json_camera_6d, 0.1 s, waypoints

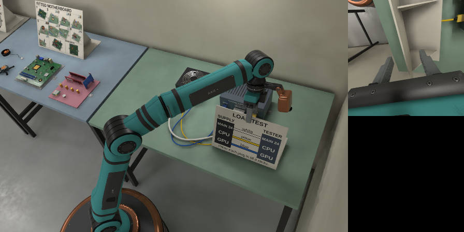R 310 -3 1225, 4 82 58, 49 -52 70, 59. Base. Camera 1227, -15 -61 -78
{"arm": {"position": [0.310, -0.003, 1.225], "rotation": [-0.872, -0.255, 0.417, 0.488, -0.517, 0.703], "gripper": 0.059}, "base": [0.000, 0.000, 0.000]}

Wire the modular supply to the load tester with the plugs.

{"arm": {"position": [0.301, -0.030, 1.205], "rotation": [-0.872, -0.253, 0.419, 0.488, -0.515, 0.705], "gripper": 0.079}, "base": [0.000, 0.000, 0.000]}
